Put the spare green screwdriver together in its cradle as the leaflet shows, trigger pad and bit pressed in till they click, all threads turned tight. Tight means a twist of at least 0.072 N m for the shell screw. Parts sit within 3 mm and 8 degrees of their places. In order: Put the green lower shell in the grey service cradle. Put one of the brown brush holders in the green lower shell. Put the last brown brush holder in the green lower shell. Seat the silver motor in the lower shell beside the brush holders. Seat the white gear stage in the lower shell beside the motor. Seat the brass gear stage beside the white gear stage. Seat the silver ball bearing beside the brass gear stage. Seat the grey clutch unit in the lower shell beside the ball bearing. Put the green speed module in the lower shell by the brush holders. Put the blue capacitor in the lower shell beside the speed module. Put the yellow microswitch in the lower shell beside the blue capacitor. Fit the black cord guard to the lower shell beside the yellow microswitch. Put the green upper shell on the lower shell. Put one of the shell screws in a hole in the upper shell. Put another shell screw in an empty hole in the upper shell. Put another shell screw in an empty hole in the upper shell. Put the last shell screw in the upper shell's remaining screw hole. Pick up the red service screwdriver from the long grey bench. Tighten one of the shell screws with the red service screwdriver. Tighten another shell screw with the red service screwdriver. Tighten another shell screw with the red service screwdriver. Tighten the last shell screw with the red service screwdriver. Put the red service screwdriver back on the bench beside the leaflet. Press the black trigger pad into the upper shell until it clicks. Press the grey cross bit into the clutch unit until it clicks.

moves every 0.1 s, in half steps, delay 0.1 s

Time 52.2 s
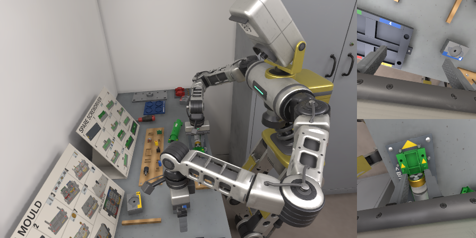C531 R512681483500600500400500496031e524626554 L493652367500600500485500599110e557605336

hold
hold
R500500500499500502510
hold
hold
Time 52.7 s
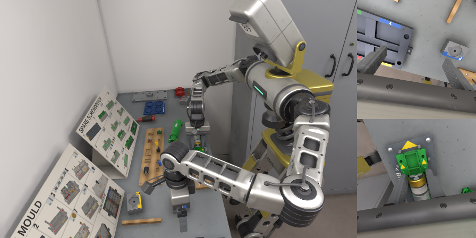C531 R512682483500600499400500496041e524627554 L493652367500600500485500599110e557605336

hold
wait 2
R500482500
R497462501
R489448504
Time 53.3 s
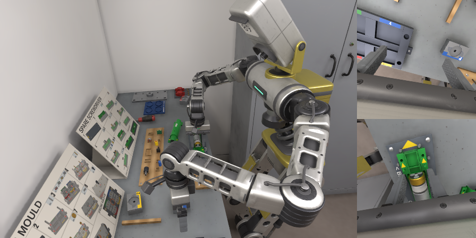C531 R512679483499600499400499496041e524626554 L493652367500600500485500599110e557605336

R477446507501500498493
R448462514
R420484524
R405496528
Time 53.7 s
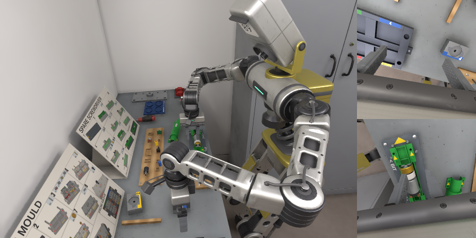C531 R504670485500600500400500496034e522621555 L493652367500600500485500599110e557605336

R401500531
R401500531
R401500531
R402500529
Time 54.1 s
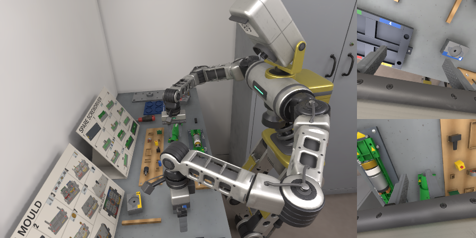C531 R483670492501600500400501496034e520619554 L493652367500600500485500599110e557605336

R400500528
R400500528
R405502528501498503500e471484461
R417508525
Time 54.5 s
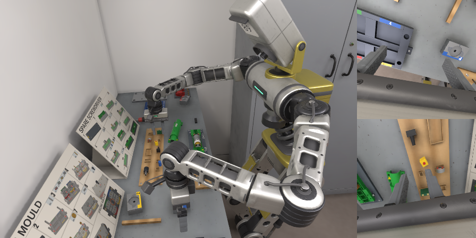C531 R462670498501600499400501496034e515617548 L493652367500600500485500599110e557605336

R432516520
R460528511
R485536504
R498528499
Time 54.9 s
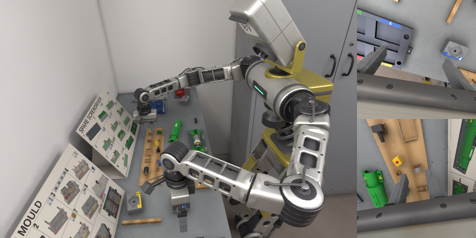C531 R450674502500600500400500495034e511616541 L493652367500600500485500599110e557605336

R500510500
hold
hold
R501516498
R502530496500502500500
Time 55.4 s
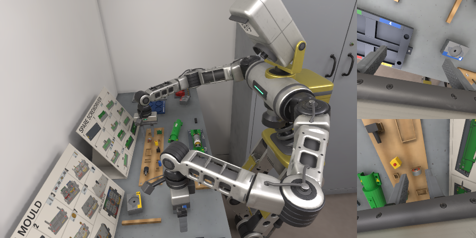C531 R450676502500600500400500495034e511617540 L493652367500600500485500599110e557605336

R502536496
R501532498
R500518500
hold
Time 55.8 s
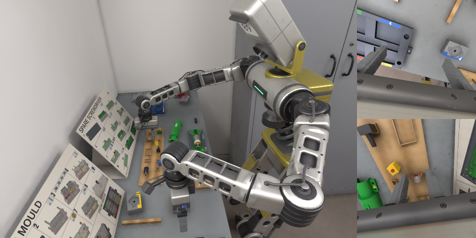C531 R450683501500600500400500496034e512620539 L493652367500600500485500599110e557605336

hold
R500500500500500500484
hold
hold
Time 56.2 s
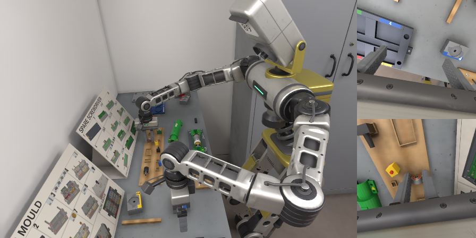C531 R450684501500600500400500496021e512620539 L493652367500600500485500599110e557605336

hold
hold
R500500500500500500496
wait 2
R500482500
R500460500
R500442500
R505436498
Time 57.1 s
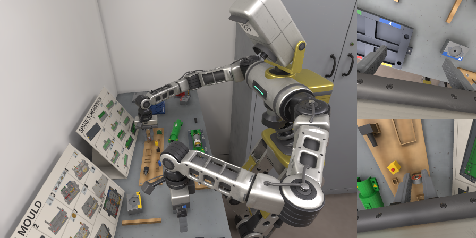C531 R450680501500600500400500496021e511619540 L493652367500600500485500599110e557605336

R529446489
R556462481e514486537
R580480472
R591492466
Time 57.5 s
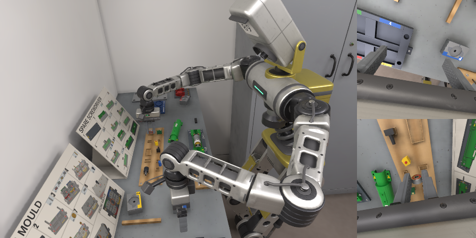C531 R454669500499600500400499496021e513615545 L493652367500600500485500599110e557605336

R599502465
R600502465
R601500464
R599500463
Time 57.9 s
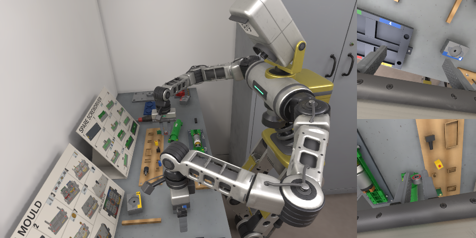C531 R477668492499600500400499496021e517617551 L493652367500600500485500599110e557605336

R599502463
R599502463
R596502466
R588506469
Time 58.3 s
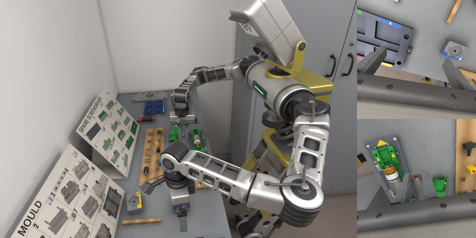C531 R498668484499600500400499496021e519620553 L493652367500600500485500599110e557605336

R563524475
R537542486
R516548494e507516499
R505544498
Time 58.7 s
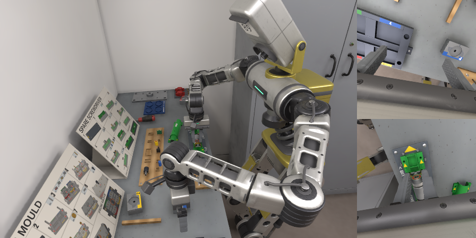C531 R512672479500600500400500496021e520625550 L493652367500600500485500599110e557605336

R500526500
hold
hold
hold
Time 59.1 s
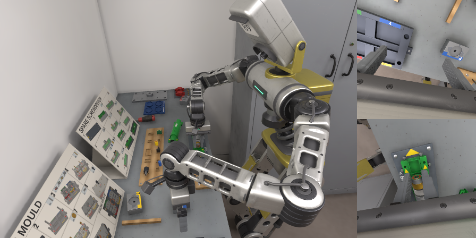C531 R513678479500600500400500496021e521626550 L493652367500600500485500599110e557605336

hold
R500502500
R500504500
R500508500503500499500
R500512500
R500508500500500500500
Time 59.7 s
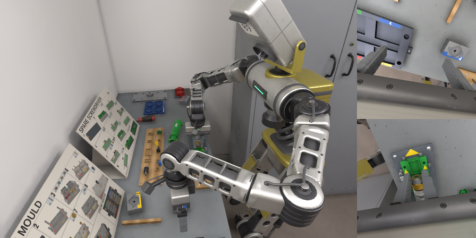C531 R513679479500600501400500496021e521627550 L493652367500600500485500599110e557605336

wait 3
R500500500500500500510
R500500500500500500509
hold
hold
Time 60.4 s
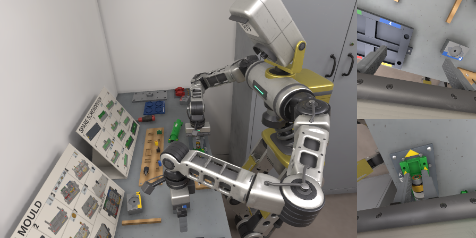C531 R512680479500600501400500496021e521627550 L493652367500600500485500599110e557605336

hold
hold
hold
hold
R500482500
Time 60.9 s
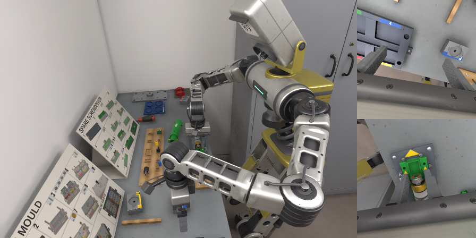C531 R512680479500600501400500496030e521627550 L493652367500600500485500599110e557605336

R498462499
R485450494
R470452485500500500504
R443470471
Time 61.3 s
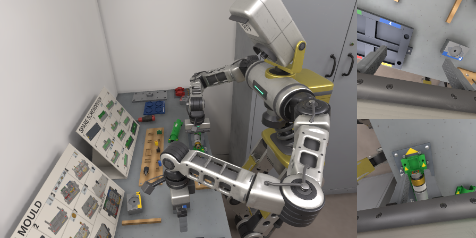C531 R511674478500600500400500496030e519625549 L493652367500600500485500599110e557605336

R421490457
R410498452
R408500451
R407500453
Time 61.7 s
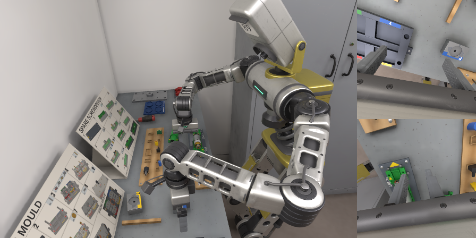C531 R496670470500600501400500496034e513623539 L493652367500600500485500599110e557605336

R407500453
R406500450499502502500
R406502450
R406502450
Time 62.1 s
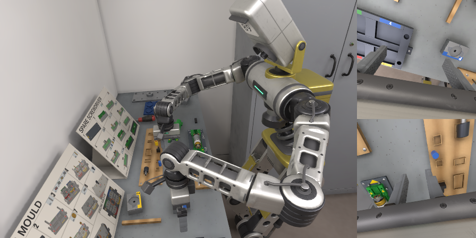C531 R476670460501600500400501497034e507620524 L493652367500600500485500599110e557605336

R407502453
R418506458
R434514467
R461528480
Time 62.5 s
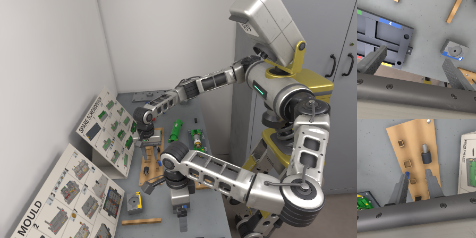C531 R458670450501600500400501497034e505615504 L493652367500600500485500599110e557605336

R485536494
R497528501
hold
hold
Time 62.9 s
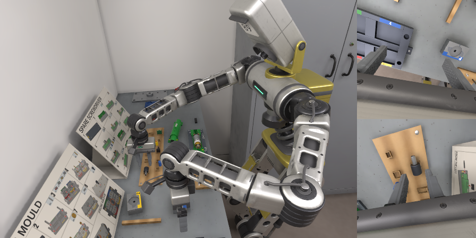C531 R453676447500600500400500497034e506615495 L493652367500600500485500599110e557605336

hold
R500516496
R501530494500498500500
R501536494
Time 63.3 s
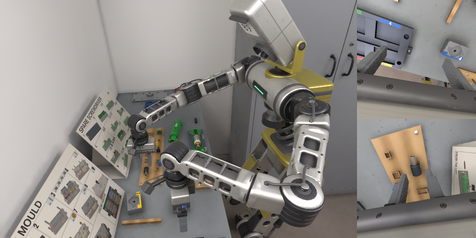C531 R453677447500600500400500497034e506616495 L493652367500600500485500599110e557605336

R501532498
R500520500
R499508502
hold
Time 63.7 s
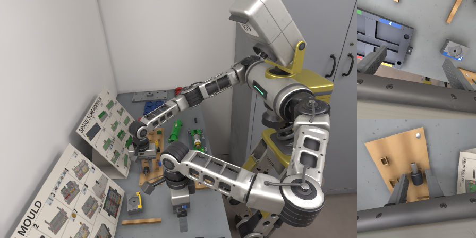C531 R453684447500600500400500496034e508618492 L493652367500600500485500599110e557605336

R500500500500500500483
hold
hold
hold
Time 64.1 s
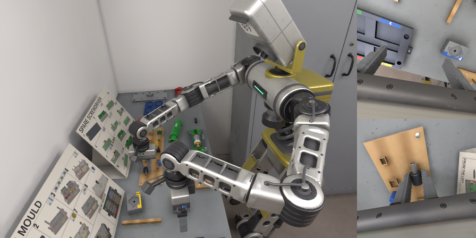C531 R453684447500600500400500496021e508618492 L493652367500600500485500599110e557605336

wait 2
R500480500
R500458500
R500442500e489474521
R508438501e485472529
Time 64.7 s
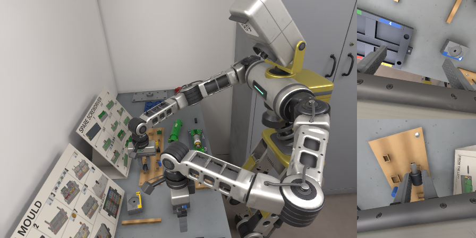C531 R453678447500600500400500496021e507617493 L493652367500600500485500599110e557605336

R527446512
R552462525
R577482538
R591494542
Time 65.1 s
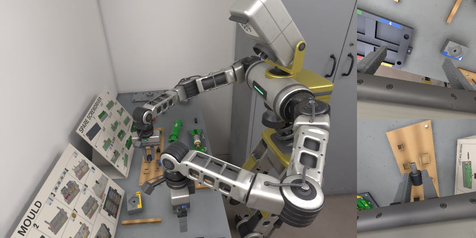C531 R460668450499600500400499496021e504614505 L493652367500600500485500599110e557605336

R596500544
R596500544
R596500544
R598502545
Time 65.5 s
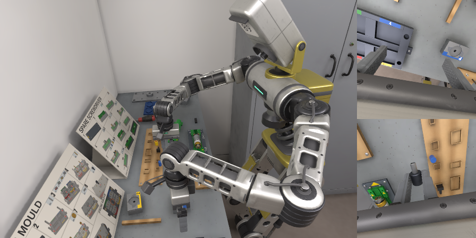C531 R481668459499600500400499496021e507620524 L493652367500600500485500599110e557605336

R598502545e524510565
R596502544e525506561
R593502543
R585508540
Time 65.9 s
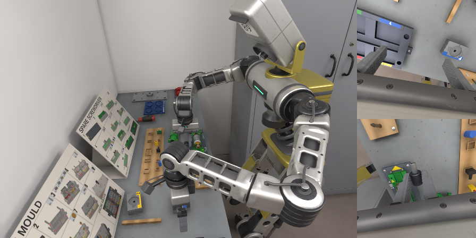C531 R501668469499600500400499496021e512622538 L493652367500600500485500599110e557605336

R562524527
R535542515
R515548506
R504544502
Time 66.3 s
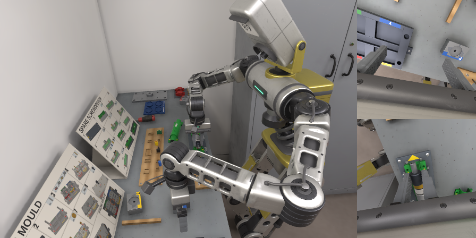C531 R512674474500600500400500496021e517625545 L493652367500600500485500599110e557605336

R501526498
R501510498
hold
hold
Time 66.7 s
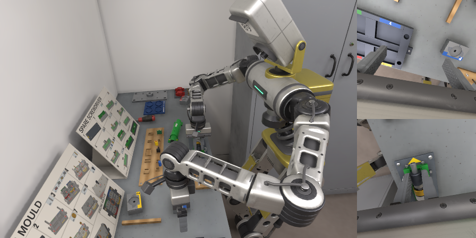C531 R513679474500600500400500496021e519628546 L493652367500600500485500599110e557605336

hold
R499502502498500499500
R499510502
R500518500
hold
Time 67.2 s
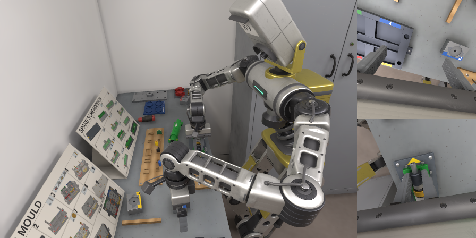C531 R513680474500600500400500496021e519628546 L493652367500600500485500599110e557605336

R501504498
hold
hold
R500502500500500500510
R500502500500500500509
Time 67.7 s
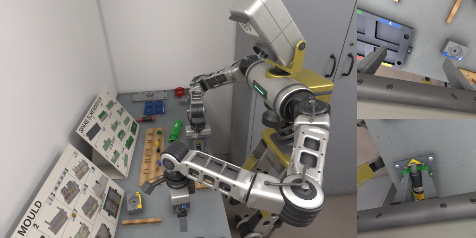C531 R513681474500600500400500496022e520629546 L493652367500600500485500599110e557605336

hold
hold
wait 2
R500480500
R499462502
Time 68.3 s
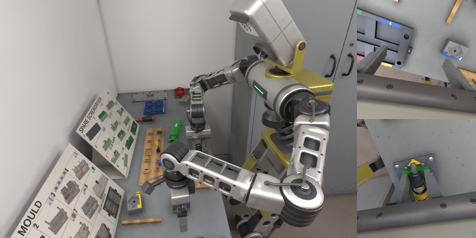C531 R513681474501600500400500496030e520629546 L493652367500600500485500599110e557605336

R490448509
R479448519500500500508
R457464538
R437486555
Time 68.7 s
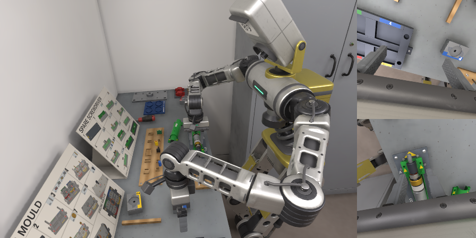C531 R510671477500600499400500496038e518624548 L493652367500600500485500599110e557605336

R425496567
R422500568
R422500568
R424500569
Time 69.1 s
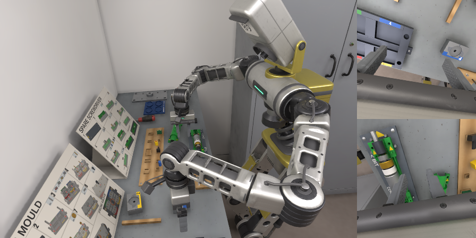C531 R494670491501600499400501496038e522619557 L493652367500600500485500599110e557605336

R422500568
R422500568
R423500567502502501500
R425502567
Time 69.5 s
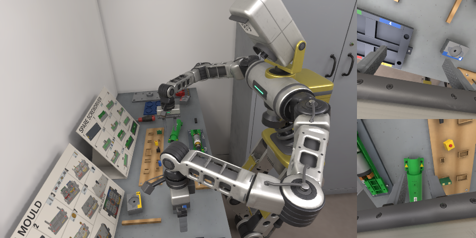C531 R477670506501600499400501496038e524616560 L493652367500600500485500599110e557605336

R429502563
R439506554
R461520533
R485532513
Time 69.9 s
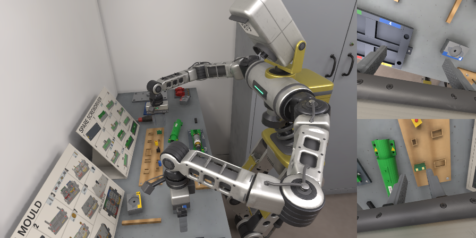C531 R463671519501600500400501497038e523615559 L493652367500600500485500599110e557605336

R497524501e500500500
R500510500
hold
hold
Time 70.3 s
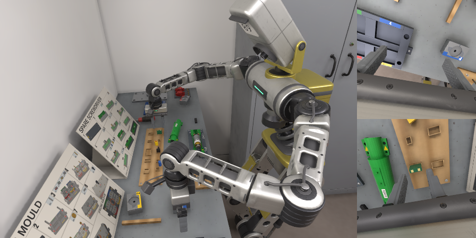C531 R462675519500600500400500497038e522615558 L493652367500600500485500599110e557605336

R500512500
R500526500
R501534498500498500500
R501532498
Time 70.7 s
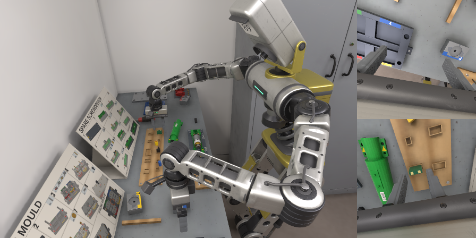C531 R462679519500600500400500497038e522616558 L493652367500600500485500599110e557605336

R500518500499498502500
R500506500
hold
R500500500500500500483
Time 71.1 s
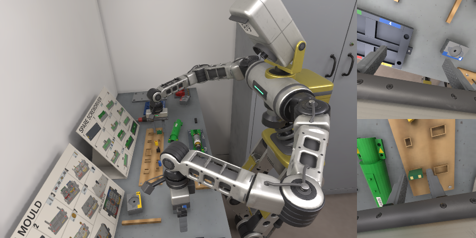C531 R462682519500600500400500496038e523618558 L493652367500600500485500599110e557605336

hold
hold
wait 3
R500482500
R500462500
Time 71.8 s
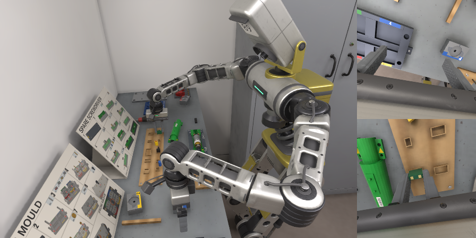C531 R462682519500600500400500496025e523618558 L493652367500600500485500599110e557605336

R500444500
R507440499
R527446494
R551460489
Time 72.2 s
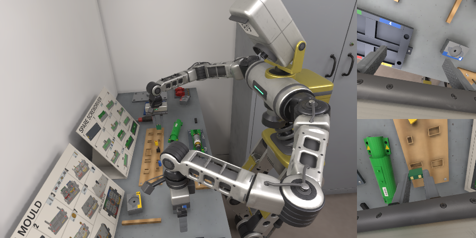C531 R463672519499600500400499496025e523614560 L493652367500600500485500599110e557605336

R574478485
R591494481
R597500479
R599500478
